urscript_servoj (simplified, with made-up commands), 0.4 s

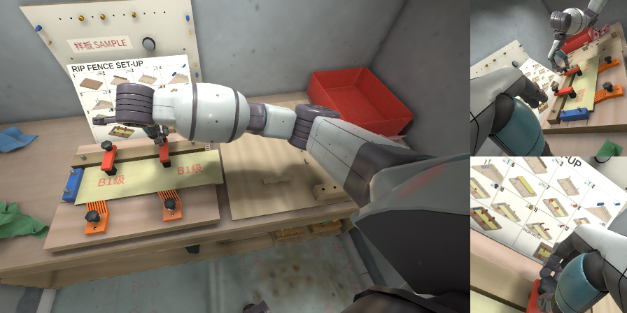R joints 69 27 -65 111 24 -104 84, 675 -24 132, -1 1 -100, 93 -37 -1, 23, tips 20 36 153, 34 80 154, 9 80 154. L joints 84 77 -74 79 144 -74 -87, 635 511 241, 9 -33 -94, -22 91 -34, 119, tips 21 14 152, 30 -130 154, 6 -130 154. Torso joints 528. Base. Head -27 54. Camera 142 -34 655, 53 -27 -81, -46 -89 0
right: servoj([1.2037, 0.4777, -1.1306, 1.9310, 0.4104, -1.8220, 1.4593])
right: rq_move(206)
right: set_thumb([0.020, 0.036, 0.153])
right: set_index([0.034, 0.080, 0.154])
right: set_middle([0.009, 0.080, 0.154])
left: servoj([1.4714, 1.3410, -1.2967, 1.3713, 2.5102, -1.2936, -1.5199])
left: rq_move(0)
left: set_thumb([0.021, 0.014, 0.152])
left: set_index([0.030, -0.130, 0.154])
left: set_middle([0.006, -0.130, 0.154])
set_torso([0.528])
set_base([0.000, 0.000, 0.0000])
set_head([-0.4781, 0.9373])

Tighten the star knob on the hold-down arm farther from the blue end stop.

right: servoj([1.2304, 0.5866, -1.1605, 1.9725, 0.5248, -1.5241, 1.1240])
right: rq_move(200)
right: set_thumb([0.021, 0.035, 0.152])
right: set_index([0.034, 0.082, 0.154])
right: set_middle([0.009, 0.082, 0.154])
left: servoj([1.4706, 1.3406, -1.2966, 1.3700, 2.5115, -1.2938, -1.5211])
set_head([-0.4770, 0.9374])
